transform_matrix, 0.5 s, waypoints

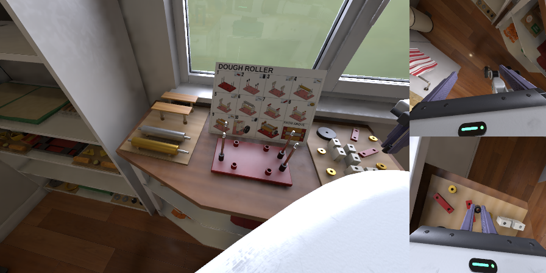R 128 -813 932, -8 -16 -98, -87 50 -1, 19. L 360 340 1064, 0 0 -100, 13 -99 0, 128. Head -30 45. Camera 140 -41 1362, 61 -35 -71, -50 -87 0
right matrix: -0.489 -0.869 -0.082 0.128 -0.854 0.495 -0.156 -0.813 0.177 -0.006 -0.984 0.932; gripper: 0.019
left matrix: 0.992 0.129 0.000 0.360 0.129 -0.992 0.000 0.340 0.000 0.000 -1.000 1.064; gripper: 0.128
head: -0.522 0.785

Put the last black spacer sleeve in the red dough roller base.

right matrix: -0.542 -0.835 -0.094 0.230 -0.822 0.550 -0.146 -0.660 0.174 -0.002 -0.985 0.983; gripper: 0.000
left matrix: 0.992 0.129 -0.001 0.360 0.129 -0.992 0.000 0.340 -0.001 0.000 -1.000 1.063
head: -0.520 0.785
